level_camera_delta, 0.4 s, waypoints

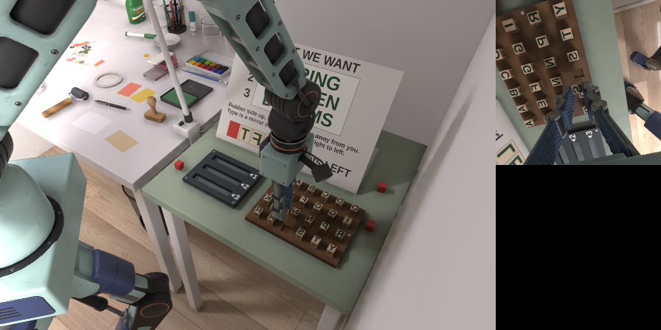R 69 596 467, 0 100 -1, -55 0 -83, 17. Base. Camera 673, 0 71 70, 100 1 0

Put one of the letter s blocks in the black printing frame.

R435497631500500500483 B500500500
